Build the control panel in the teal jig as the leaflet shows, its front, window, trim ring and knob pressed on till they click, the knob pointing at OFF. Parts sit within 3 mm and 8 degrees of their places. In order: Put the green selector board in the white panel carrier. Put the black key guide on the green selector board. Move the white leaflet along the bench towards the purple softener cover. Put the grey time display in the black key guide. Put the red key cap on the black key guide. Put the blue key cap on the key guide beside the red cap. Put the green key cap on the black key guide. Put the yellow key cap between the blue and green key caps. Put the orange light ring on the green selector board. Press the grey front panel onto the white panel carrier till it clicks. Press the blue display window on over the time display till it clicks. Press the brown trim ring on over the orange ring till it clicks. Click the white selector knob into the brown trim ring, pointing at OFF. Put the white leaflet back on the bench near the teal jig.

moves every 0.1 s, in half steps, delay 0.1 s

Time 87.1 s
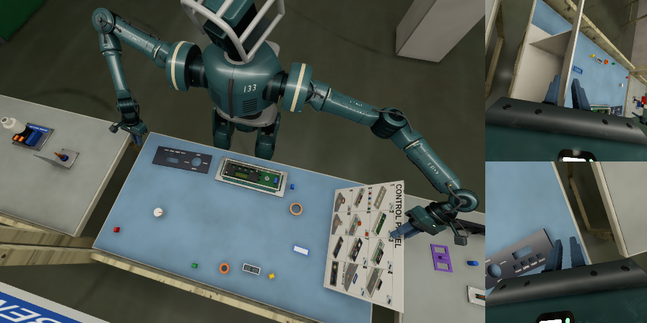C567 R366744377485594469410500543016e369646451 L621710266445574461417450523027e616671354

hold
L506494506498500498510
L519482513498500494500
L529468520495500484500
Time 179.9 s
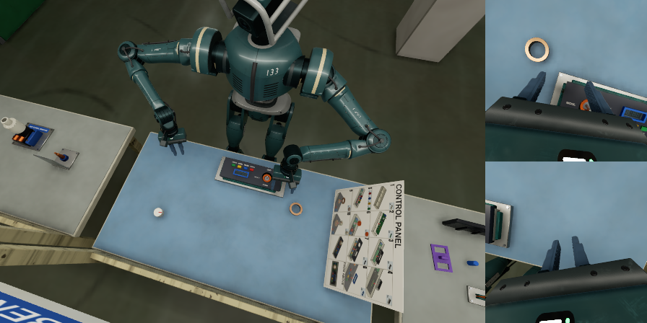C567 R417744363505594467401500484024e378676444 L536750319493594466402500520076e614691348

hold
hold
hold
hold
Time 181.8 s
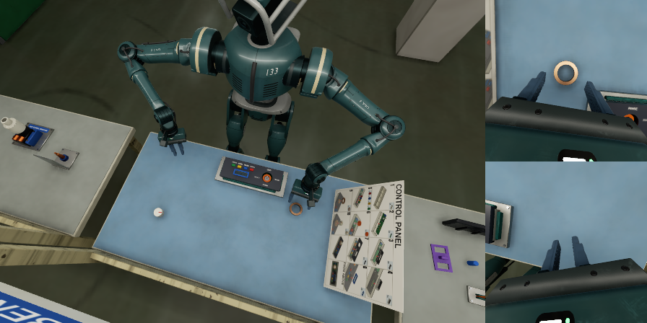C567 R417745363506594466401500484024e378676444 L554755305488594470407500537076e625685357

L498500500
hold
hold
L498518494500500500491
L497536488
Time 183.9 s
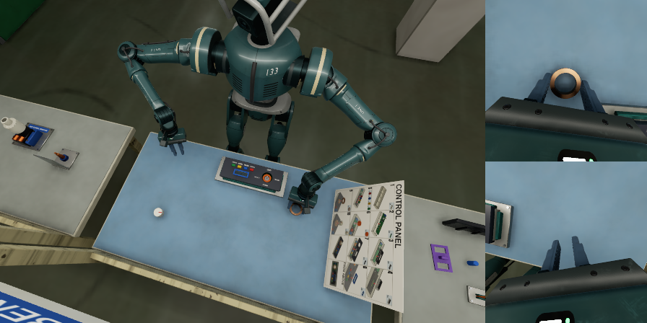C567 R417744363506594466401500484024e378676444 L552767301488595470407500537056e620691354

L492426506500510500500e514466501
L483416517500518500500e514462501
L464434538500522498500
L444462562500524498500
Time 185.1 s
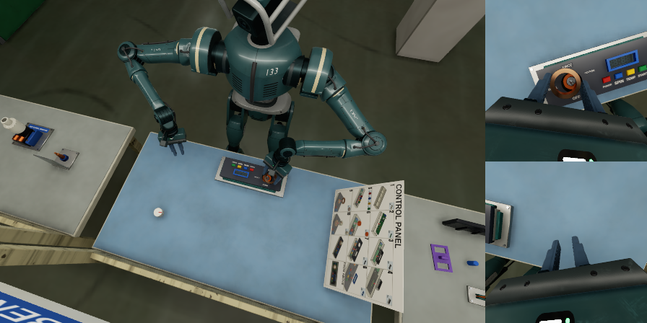C567 R417745363506594466401500484024e378676444 L522750335477595478430500572056e610693346

L493524508
L498510502
hold
hold
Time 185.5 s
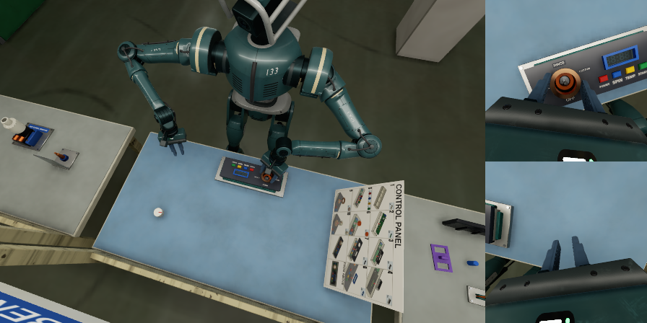C567 R417745362506594466401500484024e378676444 L520754337477595478430500572056e608696345

hold
hold
hold
L502498498
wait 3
L502504502509500489500
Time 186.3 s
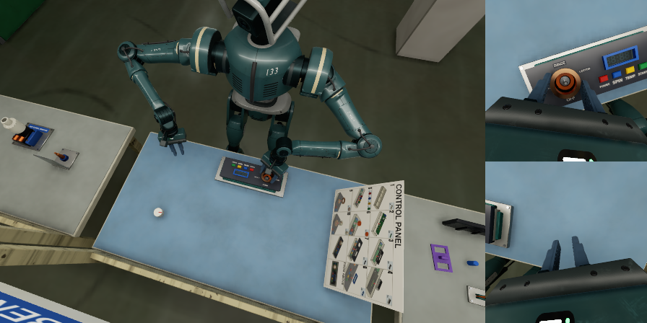C567 R417745362506594466401500484024e378676444 L520754337477595478430500572056e608696345

L502506504517500481500
L498508504513500485500
L498510502
L498508496
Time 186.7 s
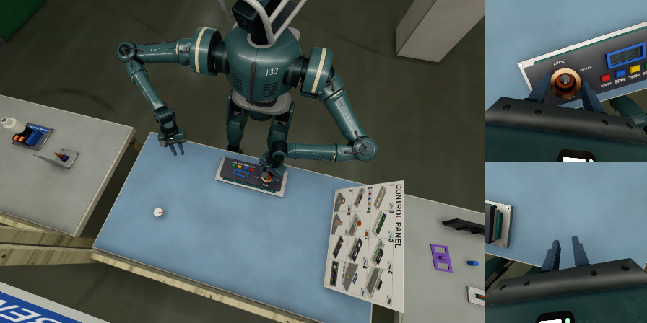C567 R417745362506594466401500484024e378676444 L520755337485598485430500572056e603696343

L494504492500502502500
L494504494494500506500
L498504498491500511500
L502506500489500513500
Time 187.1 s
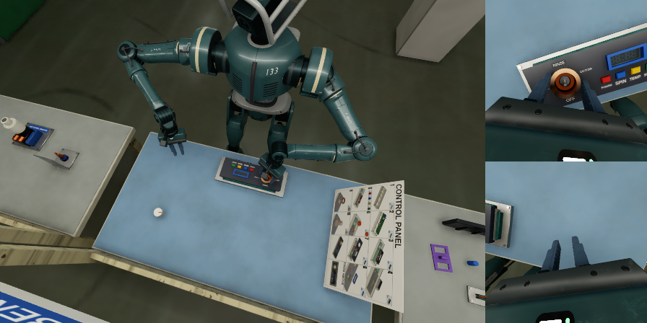C567 R417744363506594466401500484024e378676444 L520756336483597483430500572056e603696343

L502506500489500511500
hold
hold
L500504500500500500500
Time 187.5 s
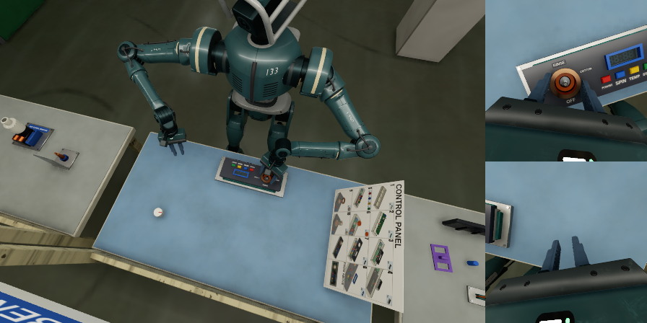C567 R417745363506594466401500484024e378676444 L520757337477595478431500572056e607697346

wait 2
L502512502
L502520502
L502524502
L504528502
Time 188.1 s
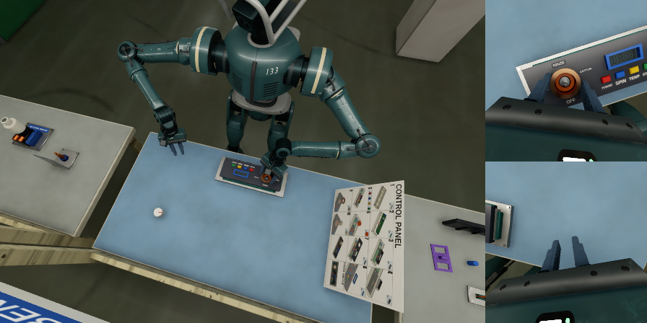C567 R417744363506594466401500484024e378676444 L520757337476594477431500572056e608697346

hold
hold
L502516502
L502506502
L502502502
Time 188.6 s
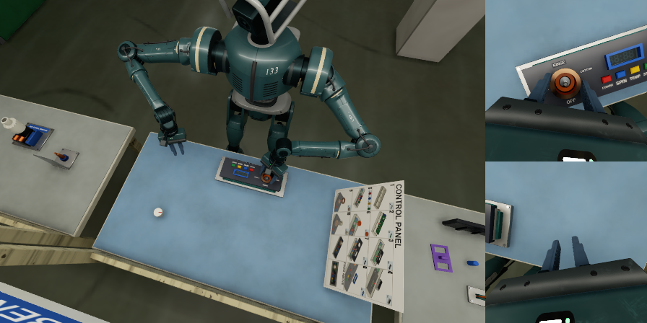C567 R417745363506594466401500484024e378676444 L520757337476594476431500572056e608697346

L500498502
hold
L500498500
hold
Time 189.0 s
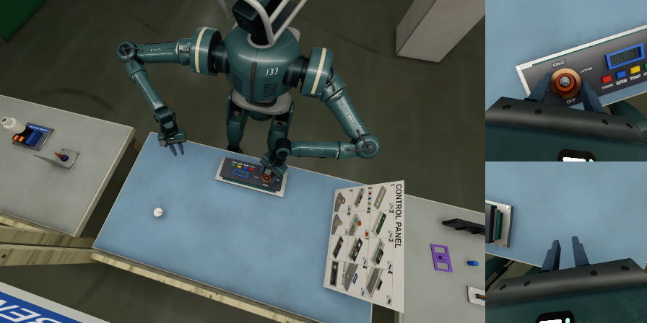C567 R417744362506594466401500484024e378676444 L520757337477595477430500572056e607697346

hold
hold
L500500500500500500512
L500502500
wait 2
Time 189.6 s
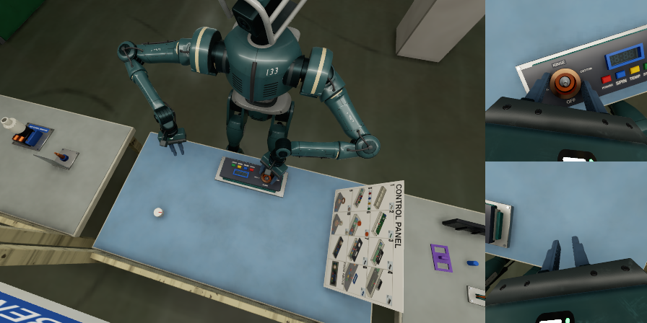C567 R417744362506594466401500484024e378676444 L520757337477595477431500572061e607697346

R500500496500502500533 L500498500
R492502474500508500500 L502484500
R483504447498516500500 L506468500
R477506423498526500500 L524456493
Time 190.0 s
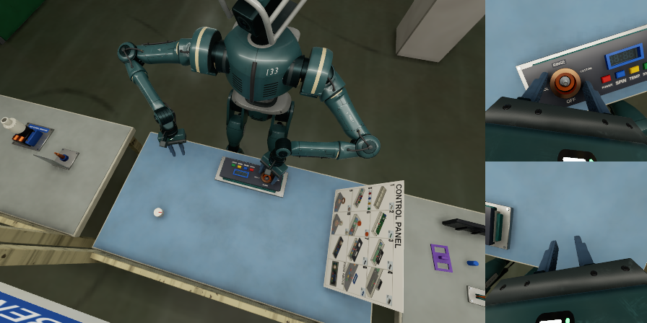C567 R416745361505594466401500486037e378677442 L520756337477595477431500572068e608697346

R472508408498534500500 L545454483500498500500
R472508404498538500500 L569466474500496500500
R472506406498538502500 L584482469500494500500
R472506410498538502500 L592492468498494500500
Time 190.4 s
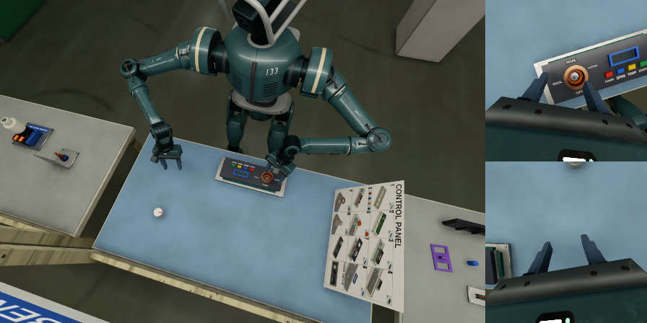C567 R411746342497594465400500509057e380686428 L529747333477595477430500571068e616690350

R470506412498538502500 L592496468498494500500
R470506412496538502500 L592496466498494502500
R472508410496538502500e535516420 L586494467498494502500
R470512406498538502500 L571496476500494500500
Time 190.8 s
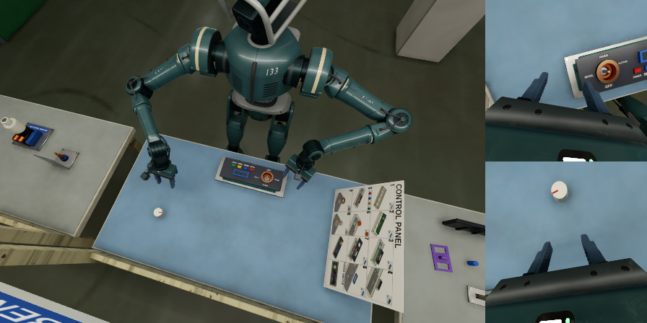C567 R404748324487593466407500536057e386693411 L548746326477594475426500568068e630679364

R470516408498536502500 L551498483
R475520423498528502500 L527498490
R483518445498520502500
R490512471 L500500500
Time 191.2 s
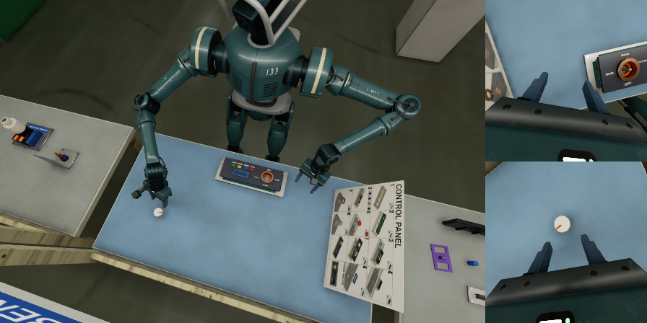C567 R399751307479593470417500556057e395696394 L559745322478594474425500566068e635674371

hold
hold
R500500502498500500500
hold
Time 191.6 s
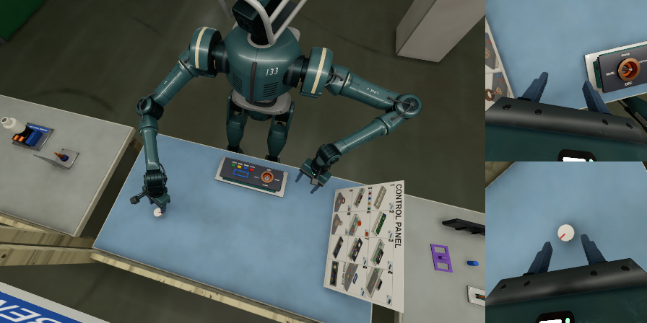C567 R397753301477593470421500561057e398696391 L559745322478594474425500566068e635674371

hold
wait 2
R498500500
hold
hold
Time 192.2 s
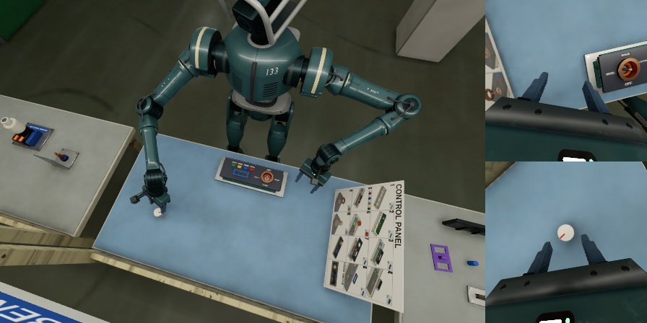C567 R397753302477593470421500561057e398696391 L559745322478594475425500566068e635674371

hold
R496516494500500500491
R491534489
R491542487
R493536486
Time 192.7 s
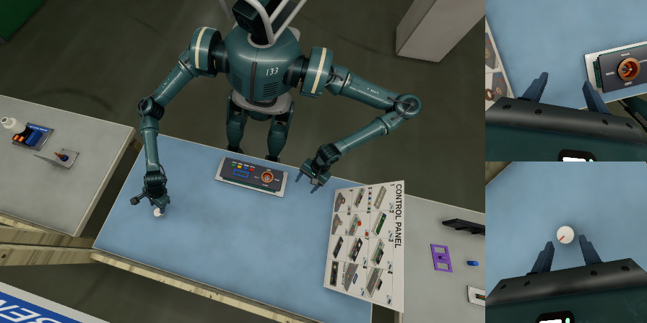C567 R396756300477593470421500562048e399697390 L559745322478594474425500566068e635674371

R493530490
R494524492
R496516494
R498510496
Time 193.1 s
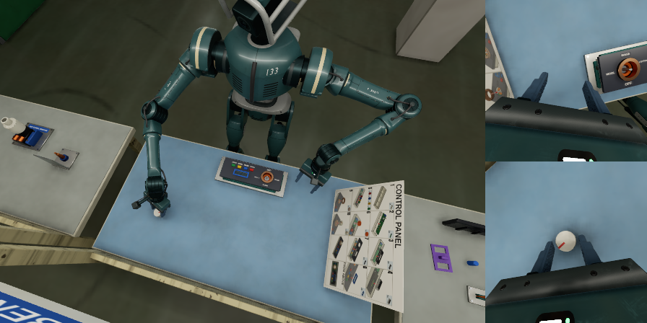C567 R394762298477593470421500562048e402699388 L559745322478594474425500566068e635674371

hold
hold
R500500500500500500482
hold
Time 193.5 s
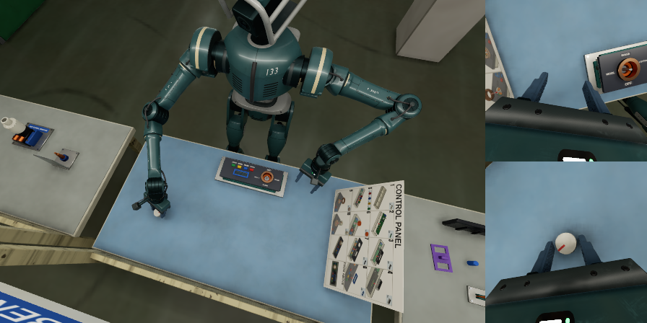C567 R394764298477592470421500562048e403700387 L559745322478594474425500566068e635674371

hold
hold
hold
hold
R500476500
